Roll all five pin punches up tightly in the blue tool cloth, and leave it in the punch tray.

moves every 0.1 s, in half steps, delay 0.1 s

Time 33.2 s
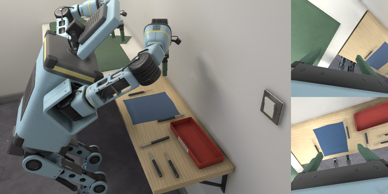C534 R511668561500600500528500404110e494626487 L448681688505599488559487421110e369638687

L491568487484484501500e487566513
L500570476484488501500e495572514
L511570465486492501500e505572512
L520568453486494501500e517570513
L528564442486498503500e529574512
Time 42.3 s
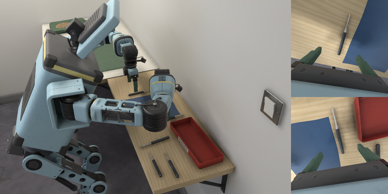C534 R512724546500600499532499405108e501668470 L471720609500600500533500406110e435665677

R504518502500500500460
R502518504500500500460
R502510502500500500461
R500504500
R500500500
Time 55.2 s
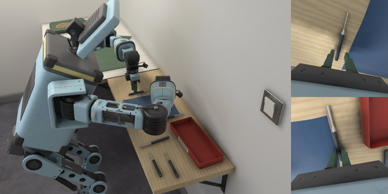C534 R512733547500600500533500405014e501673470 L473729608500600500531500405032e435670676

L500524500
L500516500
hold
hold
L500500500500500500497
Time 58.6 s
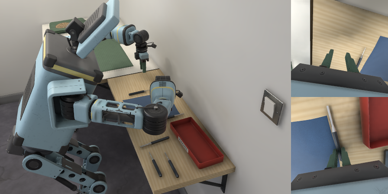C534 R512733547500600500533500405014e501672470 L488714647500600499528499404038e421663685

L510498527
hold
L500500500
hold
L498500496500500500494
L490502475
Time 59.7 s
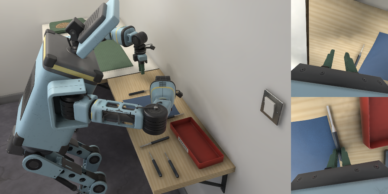C534 R512733547500600500533500405014e501672470 L484715638500600500529500404032e422664685

L464510413
L466510415500498500500
L468520421
L473522432
L480520450
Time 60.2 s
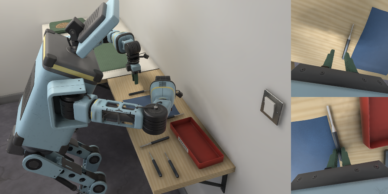C534 R512733547500600500533500405014e501672470 L474718615500600501531500405032e431665680

L486516469
L493510485
hold
hold
hold
hold
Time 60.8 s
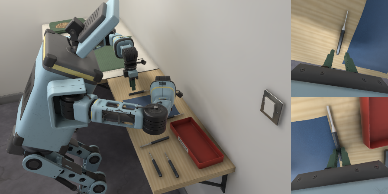C534 R512733547500600500533500405014e501672470 L471722608500600500531500405032e435667676

Re502508498 L512518507
L523534514
L519538511
L512532507
L504532502
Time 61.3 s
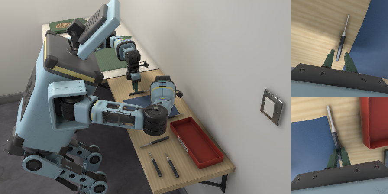C534 R513732547500600500533500405014e501673470 L475728610500600500531500405032e435671677

L500526500
L500516500
hold
hold
L500500500500500500497
hold
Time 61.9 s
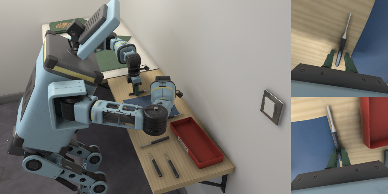C534 R512733547500600500533500405014e501673470 L475733610500600500531500405032e435674676

L500500500500500500497
hold
L500500500500500500497
hold
L500500500500500500497
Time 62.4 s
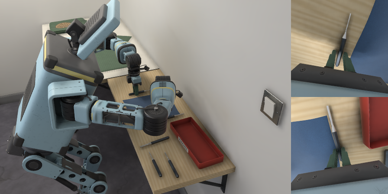C534 R512733547500600500533500405014e501673470 L475733610500600500531500405023e435674676

hold
L500500500500500500497
hold
L500500500500500500497
hold
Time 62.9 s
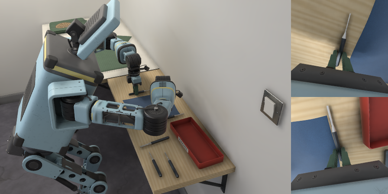C534 R512733547500600500533500405014e501673470 L475733610500600500531500405017e435674676

L500500500500500500497
hold
hold
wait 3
L500470500
L502440504500500500525
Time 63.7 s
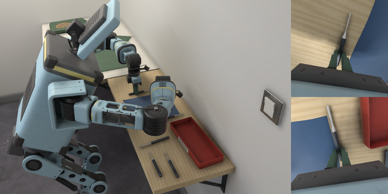C534 R512733547500600500533500405014e501673470 L475733610500600500531500405014e435674676

L508426525
L515430547e474460520
L523452572e462470527
L529478588500502500500e458490527
L533490597500504500500e458494525
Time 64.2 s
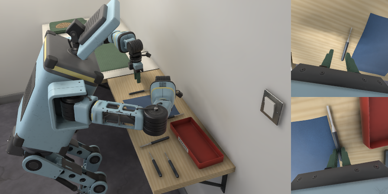C534 R512733547500600500533500405014e501673470 L479716622500600500531500405039e430666680

L533490597
L531492595500502500500
L529494590
L523494572500502500500
L516496551
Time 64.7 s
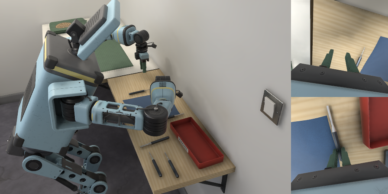C534 R512733547500600500533500405014e501674470 L488714648500600499529499404039e421665686

L508498527
hold
L500500500
hold
L498500494502500500494
L488502469
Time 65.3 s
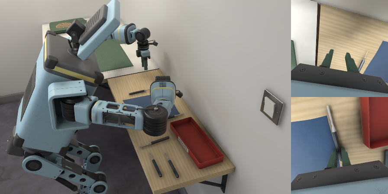C534 R512733547500600500533500405014e501674470 L490714652500600499528499404039e420665686

L478506440500498500500
L470510418e517498491
L463510403500498500500
L461510399500496500500
L461512401
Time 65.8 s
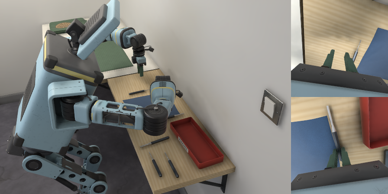C534 R512733547500600500533500405014e501673470 L482716633500600500530500404033e423665684

L465518405
L467524411498498500500e542508473
L475524434
L485518461
L493510481
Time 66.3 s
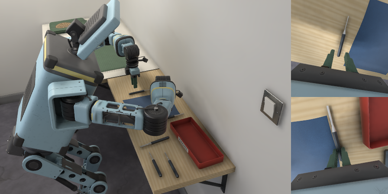C534 R512733547500600500533500405014e501673470 L473721610500600500531500405033e433667678

L496504494
hold
hold
L508518507
L513538511
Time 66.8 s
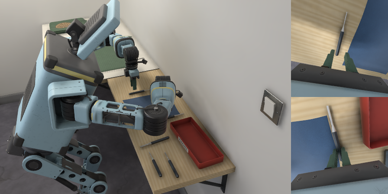C534 R512733547500600500533500405014e501673470 L473722609500600500531499405033e435668677

L511540511
L506534504
L502528502
L500526500
hold
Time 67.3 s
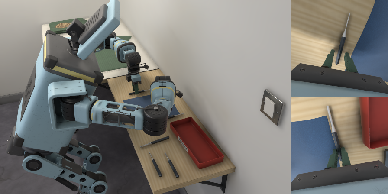C534 R512733547500600500533500405014e501673470 L475732611500600500531499405033e434673677

L500504500
L500500500
L498500500500500500497
hold
L500500500500500500497
hold
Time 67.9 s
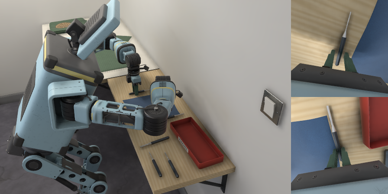C534 R512733547500600500533500405014e501673470 L475733611500600499531499405030e434674677

L500500500500500500497
L500500500
L500500500500500500497
hold
L500500500500500500497
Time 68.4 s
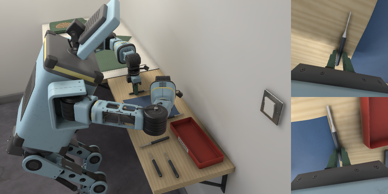C534 R512733547500600500533500405014e501673470 L475733611500600499531499405020e434674677

hold
L500500500500500500497
hold
L500500500500500500497
hold
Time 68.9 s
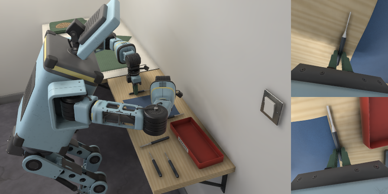C534 R512733547500600500533500405014e501673470 L475733611500600499531499405014e434674677

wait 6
L500470500
L502442504500500500525e500464504
L508426523
L515428545
L525452570500502500500
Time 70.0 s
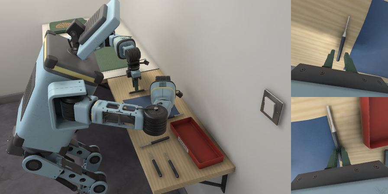C534 R512733547500600500533500405014e501673470 L476723613500600500531500405038e433668678

L532476587
L533490595500502500500
L533492595500502500500
L531492595502504500500
L529492590e481490509
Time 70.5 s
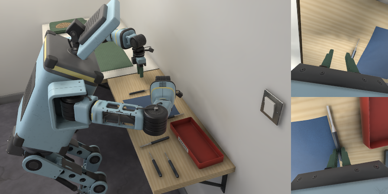C534 R512733547500600500533500405014e501673470 L484715636500600499530499404039e423666684

L525494572
L518496550
L510498525500502500500
hold
hold
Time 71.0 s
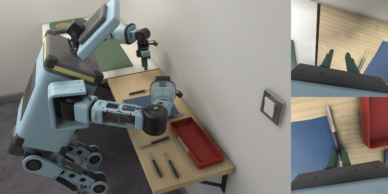C534 R512733547500600500533500405014e501673470 L490714652500600499528500404039e420665686

hold
L488504471500498500494
L475506438
L466508417500498500500
L463510405500496500500
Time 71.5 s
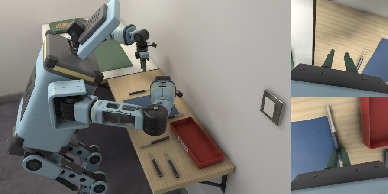C534 R512733547500600500533500405014e501673470 L487714646500600500528500404033e420665686

L461512401500496500500e529496486
L461512403e536498481
L463516405500498500500e542506475
L466524413
L475526436
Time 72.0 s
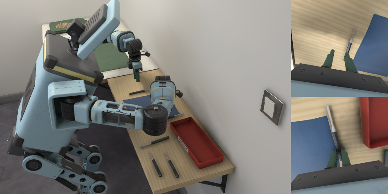C534 R512732547500600500533500405014e501673470 L477718620501600500531500405033e429666681

L485518461
L491510481
hold
hold
hold
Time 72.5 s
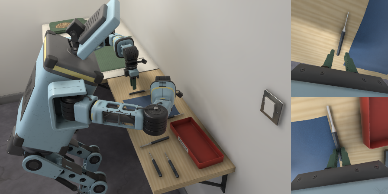C534 R512733547500600500533500405014e501673470 L472722610500600500531500405033e434668678

L508520503
L514538503
L510540501
L506532500
L502528500
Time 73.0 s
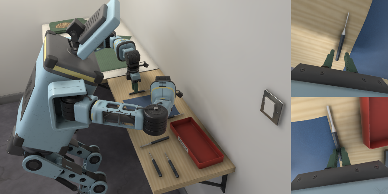C534 R512733547500600500533500405014e501673470 L474729610500600500531500405033e434672677

L500526500
L500516500
hold
hold
L500500500500500500497
hold
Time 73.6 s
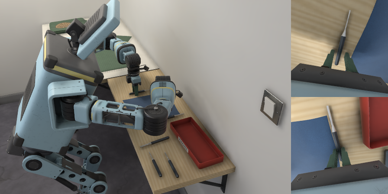C534 R512733547500600500533500405014e501673470 L475733610500600500531500405033e434675677

hold
L498498500500500500497
hold
L500500500500500500497
hold
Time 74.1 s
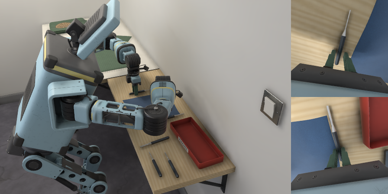C534 R512733547500600500533500405014e501673470 L474733610500600500531500405023e434675677

L500500500500500500497
hold
L500500500500500500497
hold
L500500500500500500497
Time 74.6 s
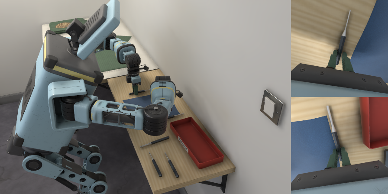C534 R512733547500600500533500405014e501673470 L474733610500600500531500405018e434675677

hold
L500500500500500500497
hold
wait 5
L500470500e502478502
L502440504500500500525
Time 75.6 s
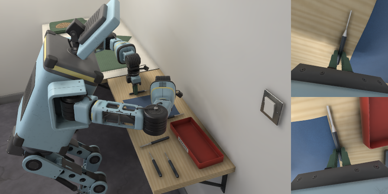C534 R512733547500600500533500405014e501673470 L474733610500600500531500405013e434675677

L508426525
L516430547
L525452572500502500500
L531476589
L533490595500502500500
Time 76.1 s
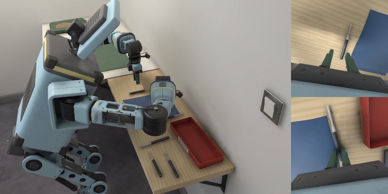C534 R512733547500600500533500405014e501673470 L478717620500600500530500405038e429666681

L533492595500502500500e467492518
L533492595e475490512
L531492589500502500500e481494509
L525494572
L518496550502502500500
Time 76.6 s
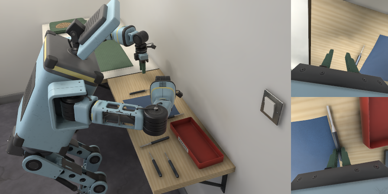C534 R512733547500600500533500405014e501673470 L487714646500600499529499404038e421665686

L510498525
hold
L500500500
hold
L498500496500500500494
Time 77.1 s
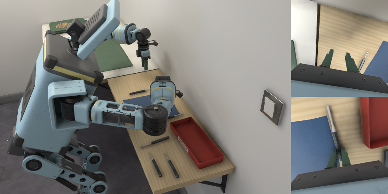C534 R512733547500600500533500405014e501673470 L490714652500600500528500404038e420665686

L488502471
L476506440500498500500
L466508417
L461510405500496500500
L461512401e529502486
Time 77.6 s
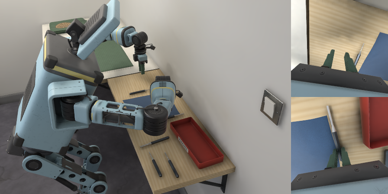C534 R512733547500600500533500405014e501673470 L484715638500600500529500404032e421665685

L461514401498498500500e533498482
L461518405498498500500
L464522413500498500500
L475524436
L485518459
